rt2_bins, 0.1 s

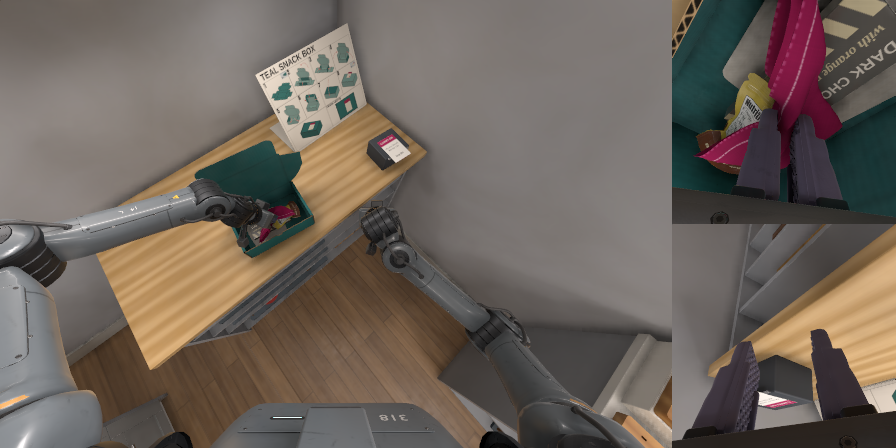R 512 -125 125, 54 -12 -83, 4 99 -12, 40. L 521 225 57, 31 -16 -94, 48 88 0, 12. Base. Head 0 69. Camera 216 0 777, 36 0 -93, 0 -100 0

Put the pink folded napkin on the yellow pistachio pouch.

0 128 128 128 128 128 128 147 128 128 128 128 128 128 147 128 128 128 128 128
